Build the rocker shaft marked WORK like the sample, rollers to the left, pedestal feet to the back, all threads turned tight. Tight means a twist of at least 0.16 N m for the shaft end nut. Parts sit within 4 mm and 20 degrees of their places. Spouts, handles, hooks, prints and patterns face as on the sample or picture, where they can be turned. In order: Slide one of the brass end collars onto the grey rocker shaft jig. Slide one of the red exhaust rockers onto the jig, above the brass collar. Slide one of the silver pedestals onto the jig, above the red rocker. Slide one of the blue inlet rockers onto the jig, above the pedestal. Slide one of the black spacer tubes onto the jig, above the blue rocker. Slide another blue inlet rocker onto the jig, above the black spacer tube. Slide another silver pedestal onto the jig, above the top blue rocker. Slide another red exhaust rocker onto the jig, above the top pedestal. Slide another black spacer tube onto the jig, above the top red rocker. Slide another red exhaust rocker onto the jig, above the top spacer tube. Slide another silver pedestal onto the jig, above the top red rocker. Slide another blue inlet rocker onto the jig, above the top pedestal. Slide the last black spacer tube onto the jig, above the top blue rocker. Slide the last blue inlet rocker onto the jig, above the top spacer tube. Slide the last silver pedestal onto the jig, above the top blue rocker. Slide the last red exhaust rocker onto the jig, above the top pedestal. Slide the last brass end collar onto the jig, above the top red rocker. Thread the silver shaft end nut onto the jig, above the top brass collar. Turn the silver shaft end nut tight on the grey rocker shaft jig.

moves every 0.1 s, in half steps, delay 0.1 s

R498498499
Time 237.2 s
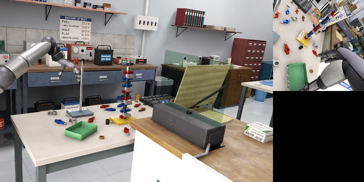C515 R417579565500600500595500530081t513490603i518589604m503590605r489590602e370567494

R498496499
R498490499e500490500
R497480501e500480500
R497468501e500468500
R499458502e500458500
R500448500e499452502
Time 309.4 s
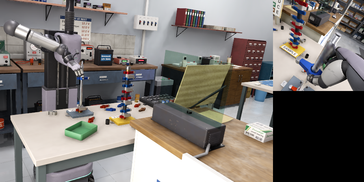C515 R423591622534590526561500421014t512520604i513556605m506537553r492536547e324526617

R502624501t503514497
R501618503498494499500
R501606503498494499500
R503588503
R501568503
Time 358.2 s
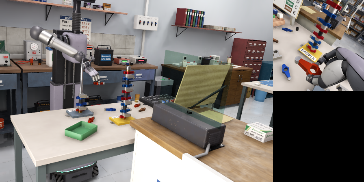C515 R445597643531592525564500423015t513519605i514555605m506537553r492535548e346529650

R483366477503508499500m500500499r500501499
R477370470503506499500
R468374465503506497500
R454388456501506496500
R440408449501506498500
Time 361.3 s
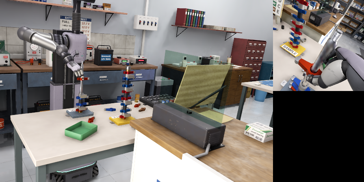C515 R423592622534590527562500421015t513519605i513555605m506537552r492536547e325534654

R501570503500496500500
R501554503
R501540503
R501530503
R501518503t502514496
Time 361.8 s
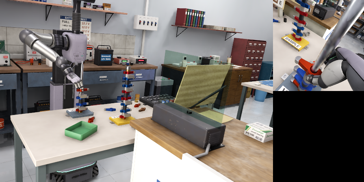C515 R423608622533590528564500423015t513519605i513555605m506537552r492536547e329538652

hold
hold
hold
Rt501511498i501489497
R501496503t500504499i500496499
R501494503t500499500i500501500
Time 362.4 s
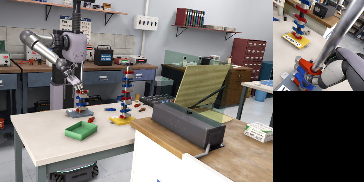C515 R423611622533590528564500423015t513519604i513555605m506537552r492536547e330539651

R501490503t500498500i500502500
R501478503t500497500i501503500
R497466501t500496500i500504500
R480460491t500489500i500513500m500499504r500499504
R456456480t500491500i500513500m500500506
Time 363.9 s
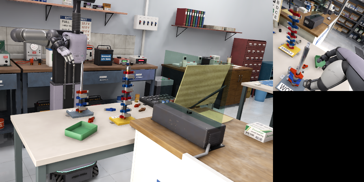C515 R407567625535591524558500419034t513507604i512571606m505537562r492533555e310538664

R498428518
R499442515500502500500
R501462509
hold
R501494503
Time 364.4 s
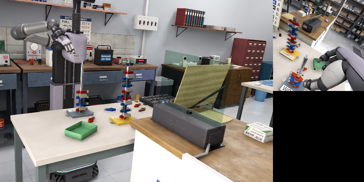C515 R406554628535590524556500417034t513507604i512571606m505537562r492533555e310535665

hold
hold
B501502500
B504508500
B507516500
R508498503499500502500 B510526500
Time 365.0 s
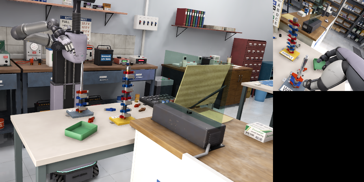C515 R406553628536590524556500417034t513507604i512571606m505537562r492533555e311535665

R509498503 B514534499
B517542499
B520548499
B522554500
B524558499
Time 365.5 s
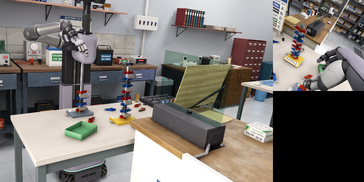C515 R427553633535591524556500417034t513507604i512571606m505537562r492533555e332534670

B525561499
B525563499
B526564500
B526564499
B526563499
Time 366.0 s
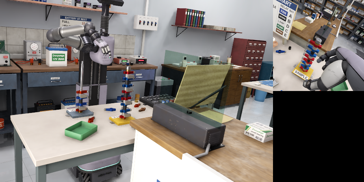C515 R462553642535591524556500417034t513507604i512571606m505537562r492533555e366534678

B524560499
B522555499
B520550499
B518544500
B515537500
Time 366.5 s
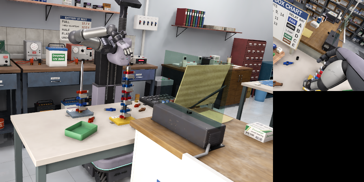C515 R494553649535591523556500417034t513507604i512571606m505537562r492533555e398534687

B512528500
B508520500
B505512500
hold
hold
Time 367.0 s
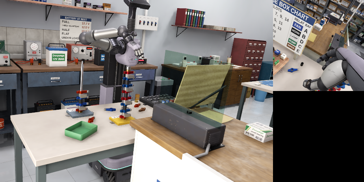C515 R509553653535591523556500417034t513507604i512571606m505537562r492533555e413534690

hold
hold
hold
R518522492
R531546479500498500500
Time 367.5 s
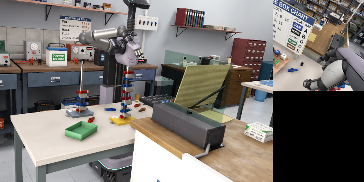C515 R509553653535591523556500417034t513507604i512571606m505537562r492533555e413534690

R546574466
R555590460
R559600460499506502500
R561602460499512502500
R562604463497520501500
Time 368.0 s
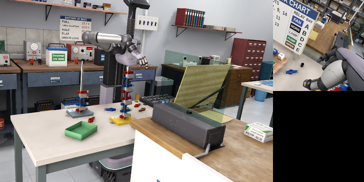C515 R518568646535591524556500417034t513507604i512571606m505537562r492533555e421532685

R562604465497524501500
R561606467497526501500
R561606467497528501500
R562606469497528501500e593522465
R561606471497528501500e594538468
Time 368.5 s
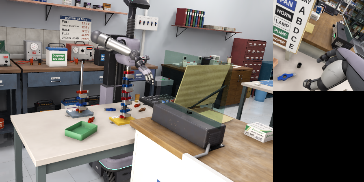C515 R531591637537591517541501409034t513507604i512571606m505537562r492533555e438530677

R561606473499528502500e595552472
R563606474499528502500
R560606475497528501500
R557600476497526501500
R552588480497522501500
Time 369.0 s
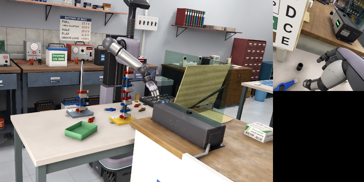C515 R544615630537592509522501403034t513507604i512571606m505537562r492533555e459540671

R545574482497518501500
R538560484497514501500
R530548487
R520530492
R509514499500502500500
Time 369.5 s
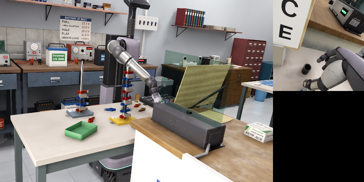C515 R553631626537593504510500400034t513507604i512571606m505537562r492533555e475552673

R502502501
hold
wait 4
R499496504
hold
hold
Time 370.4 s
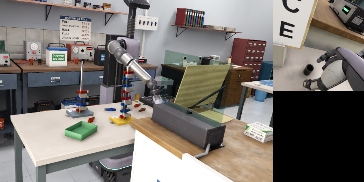C515 R554633625537593504509500400034t513507604i512571606m505537562r492533555e477553673

hold
R510508491t499505500i500497500
R518520479i500496500
R519532477t499505500
R515534482t501500500i500499500
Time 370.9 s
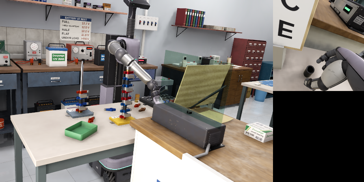C515 R556635623537593504509500400029t512511604i512568606m505537562r492533555e479555674

R508532490t501504500i501496500m500500499
R503528497t500502500i500497500m501500500
R502524501t500505499i500495499m500500499
R502520501t499500500i500499500m500500501
Rt500499500
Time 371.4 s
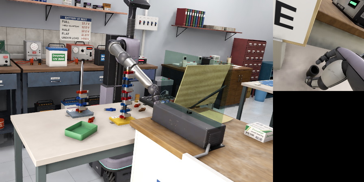C515 R557642621537593504509500400023t513515604i513564605m505537562r492533555e484561677

R501506503i500502500
hold
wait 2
Rt500504500i500496500
Rt500505500i500495500
Rt500505500
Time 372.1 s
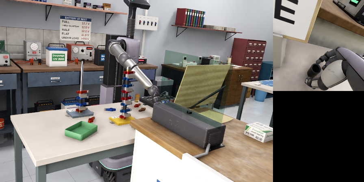C515 R558644621537593504509500400025t513514604i513565605m505537563r492533555e485563677

Rt500504500i500496500
Rt500504500i500496500
Rt500504500i500496500
Rt500504500i500496500
Rt500504500i500496500
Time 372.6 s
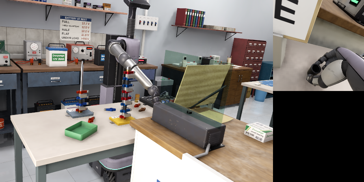C515 R558644621537593504509500400015t513520604i513558605m505537563r492533555e485563677

Rt500504500i500496500
Rt500499500i500495500
Rt500503499i500497499m500500499r500500499
Rt500504499i500497499m500500497r500500498
Rt500507499i500496499
Rm500500497r500500498
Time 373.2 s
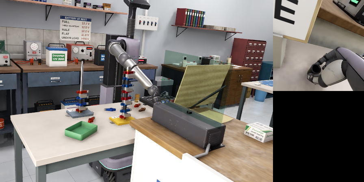C515 R558644621537593504509500400011t513523604i513555605m505537561r492534554e485563677

R499496502m500500497r500500498
R499494502i501495499
R499492502r500501498
R501486503m500500499
R499478502
R496462501i500494499m500500499
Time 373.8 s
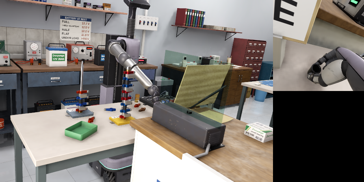C515 R557643621537593504509500400010t513524605i513555606m505537558r492534551e485562677

R485446501r500500499e466460482
R466422507e437440473
R446404519500502500500i501494498m500500499
R431400539500506500500t501506498
R423404560501510498500
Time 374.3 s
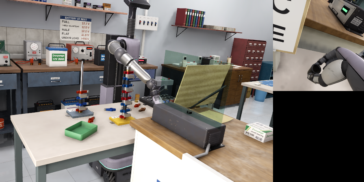C515 R553631621537593503509500400010t512523605i512555606m505537557r492534550e475552673

R417412570501516496500
R411416570499520496500e383454505
R405418564500524494500
R400418553499524491500
R394418541500524489500
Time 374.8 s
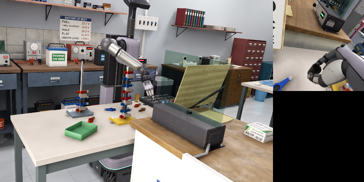C515 R535611634540592498497500400010t513523604i513555605m505537556r492534550e451539672

R392418529500524487500
R390418516500524489500
R389420507500524489500
R389420501498524493500
R389422496498524493500
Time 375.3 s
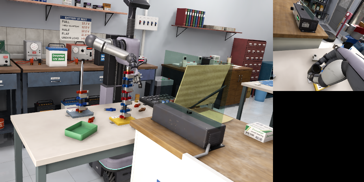C515 R511593639547588490479500402010t513523604i513555605m505537556r492534550e424538682

R390422492499524497500
R390424488500524500500
R388424485503524503500
R388426481502526505500
R389426479504526508500
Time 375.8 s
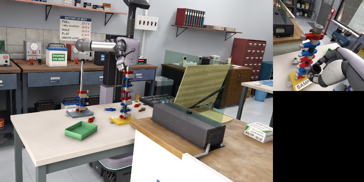C515 R487577637547586481462500408010t513523604i513555605m505537556r492534550e406548696

R387428478505526510500
R387430478507524511500
R385434476507524511500
R384440475507524511500
R380448474507524511500
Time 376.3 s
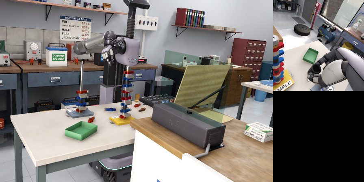C515 R462562632537590476446500416010t513524604i513555605m505537556r492534550e402555701

R377460475506524508500
R379472476504524506500
R389486477502520505500
R403498480501514503500
R423506485
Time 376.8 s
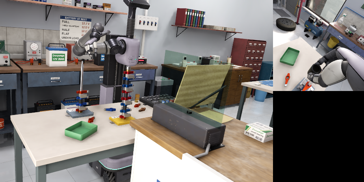C515 R435554626528592474432500427010t513524604i513555605m505537556r492534550e401557704

R438510488499504502500
R462506493
hold
hold
hold
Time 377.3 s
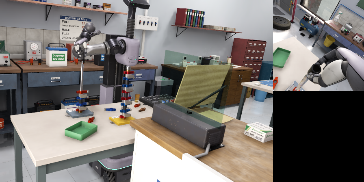C515 R423555623526593473429500429010t513524604i513555605m505537556r492534550e400560706

hold
hold
R504500501
R506500500
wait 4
R503504499
R505510498501500498500
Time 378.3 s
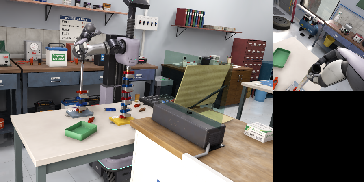C515 R423556623526593473429499429010t513524604i513555605m505537556r492534550e400560706

R505518498
R503524499
R502526501
R501528503
R501530503
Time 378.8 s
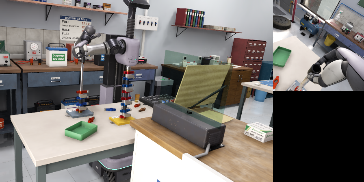C515 R423560623527593474429500429010t513524604i513555605m505537556r492534550e399562707

R502536501
R502548501e493514521
R504564501
R503584503
R504602501
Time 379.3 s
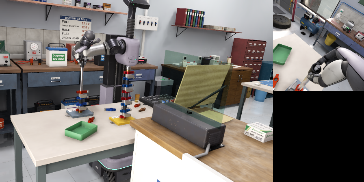C515 R423569623527593474429500429009t513524604i513555605m505537556r492534550e398565711

R504614501
R504614501
R503600503
R503584503
R504566501t500504500i501493499r500501499
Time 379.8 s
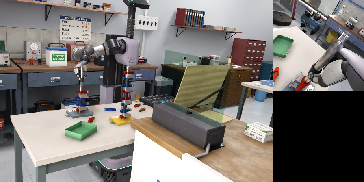C515 R423592623527593474429500429009t513524604i513555605m505537556r492534550e397571718

R504550501
R502538501
R501528503
R502516501
hold
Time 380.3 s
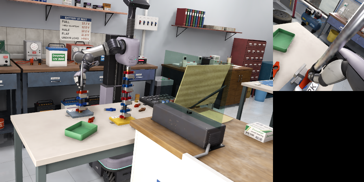C515 R423604623527593474429500429009t512524605i513556606m505537556r492535549e397572720

R504500501
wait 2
Rt501503499i500494498
R502498501t500501500i500498500
R502494501t500499500i500501500
R502490501t500498500i501502500
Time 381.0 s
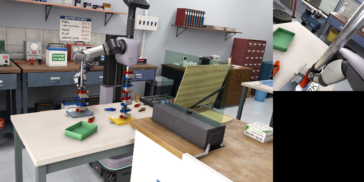C515 R423604623527593474429500429009t512525604i513556606m505537556r492535549e397572720

R502478501t500496500i500503500
R501466504t500495500i500504500
R491454524500502500500t500488500i500510500m500500503r500499503e498512516
R485448548499504502500t501484500i500515499m500500504r500499504
R501442573500508500500m500500505r500499504
